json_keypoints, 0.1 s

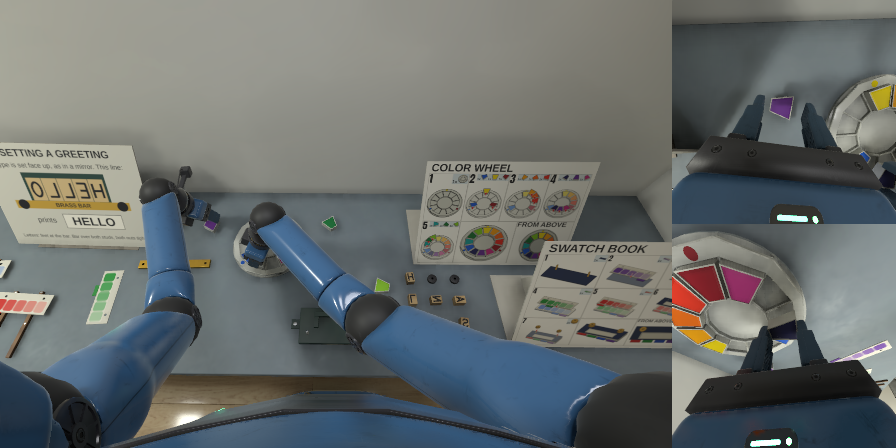R 508 214 57, 9 30 -95, -96 27 0, 36. L 637 379 64, 37 -8 -92, -24 -97 -1, 53. Base. Head 0 57. Camera 100 0 848, 54 0 -84, 0 -100 0
{"right": {"points": [497.2, 177.5, 170.4, 534.5, 206.4, 56.6, 481.0, 221.6, 56.5]}, "left": {"points": [592.1, 389.4, 175.0, 627.9, 344.0, 63.7, 645.4, 414.5, 64.3]}, "base": [0.0, 0.0, 0.000], "head": [0.000, 0.995]}

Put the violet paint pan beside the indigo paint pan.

{"right": {"points": [497.8, 177.6, 168.8, 530.3, 207.9, 55.0, 486.4, 220.3, 54.9]}, "left": {"points": [591.8, 389.7, 173.5, 627.8, 344.3, 62.3, 645.2, 414.8, 62.9]}, "base": [0.0, -0.1, 0.000], "head": [0.001, 0.996]}
